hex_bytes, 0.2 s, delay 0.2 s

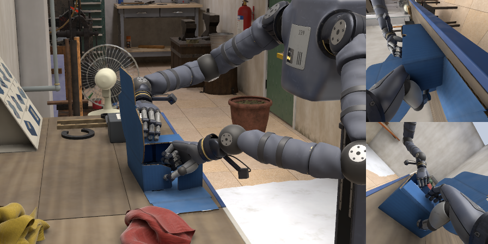R -95 476 1677, -3 84 -54, 31 -50 -81, 66, tips 15 6 124, 22 87 126, 4 87 125, -13 88 122, -27 88 110. L -54 519 1470, -79 58 -20, 27 3 -96, 0, tips 14 -36 107, 20 -49 107, 7 -46 61, -10 -43 56, -22 -42 51. Base. Camera 1372, 0 24 97, 100 0 0

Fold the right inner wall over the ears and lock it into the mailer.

80080080082B80480252B8008008007FC7F17FE800800800800800800800800800800800800800800800FFF800800800800800800800800800800800800800800800800800800
